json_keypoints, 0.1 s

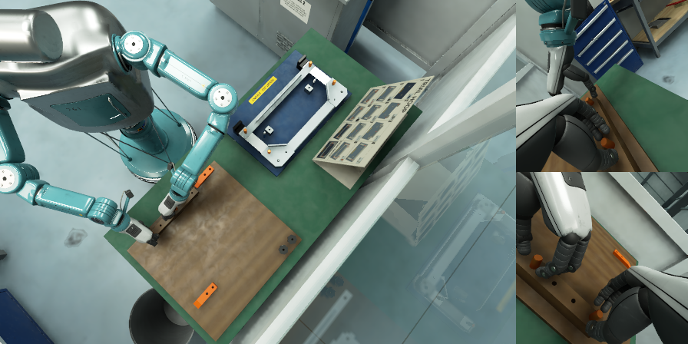R 598 89 58, 0 0 -100, 82 57 0, 24, tips 15 27 124, 21 67 125, 4 66 126. L 526 190 57, 0 1 -100, -57 82 0, 25, tips 15 -27 124, 21 -67 125, 4 -67 125. Base. Camera 726 463 1201, -22 6 -97, 23 97 0
{"right": {"points": [597.2, 89.6, 177.8, 579.5, 76.8, 57.7, 616.0, 101.9, 57.8], "thumb": [14.9, 27.4, 124.0], "index": [21.4, 66.9, 125.4], "middle": [4.5, 66.4, 125.5]}, "left": {"points": [525.8, 189.4, 177.1, 513.1, 208.4, 57.2, 538.4, 171.6, 57.0], "thumb": [14.7, -27.0, 123.9], "index": [21.3, -66.8, 125.2], "middle": [3.6, -66.7, 125.4]}, "base": [0.0, 0.0, 0.000]}

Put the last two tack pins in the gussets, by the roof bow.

{"right": {"points": [597.0, 89.4, 173.6, 579.3, 76.7, 53.5, 616.1, 101.9, 53.7], "thumb": [15.0, 28.0, 124.1], "index": [21.4, 66.1, 125.3], "middle": [4.5, 66.5, 125.5]}, "left": {"points": [525.6, 189.4, 172.1, 513.2, 208.3, 52.2, 538.3, 171.7, 52.0], "thumb": [14.8, -27.0, 123.9], "middle": [3.6, -66.1, 125.6]}, "base": [0.1, 0.2, 0.000]}
